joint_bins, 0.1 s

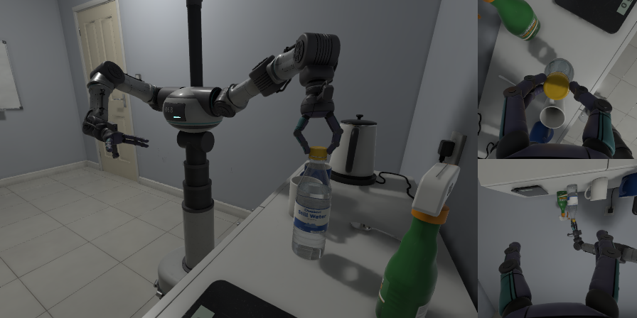R joints 115 1 29 88 -93 50 -61, 375 97 166, 8 98 -18, -100 8 0, 83, tips 0 -50 96, 8 49 97, -8 49 97. L joints 138 59 13 34 -51 -76 71, 320 574 216, 23 18 -96, 37 -92 -9, 26, tips 0 19 95, 8 -18 96, -8 -20 97. Torso joints 293. Camera 719 645 307, -83 -49 -29, -51 86 2

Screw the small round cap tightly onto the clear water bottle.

128 128 128 128 128 128 128 255 128 128 128 128 128 128 128 128 128 126 128 129 126 129 129 127 76 128 128 128 128 127 128 128 127 128 128
